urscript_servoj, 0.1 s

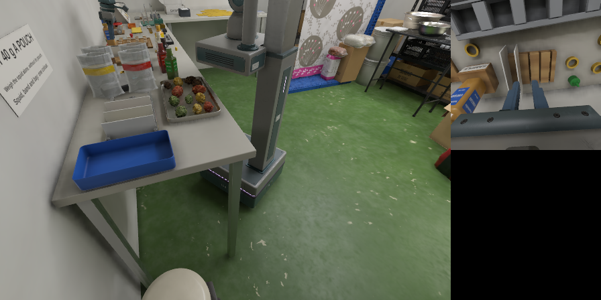R joints -15 67 23 48 -19 60 -23, 718 318 954, 10 14 -99, -81 58 0, 21. Torso joints 601. Base. Camera -574 931 1236, 46 -59 -66, -78 -62 0
servoj([-0.2689, 1.1688, 0.4061, 0.8318, -0.3260, 1.0425, -0.3954])
rq_move(206)
set_torso([0.601])
set_base([0.000, 0.000, 0.0000])

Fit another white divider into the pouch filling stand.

servoj([-0.2720, 1.2306, 0.4002, 0.7163, -0.3280, 1.0871, -0.4248])
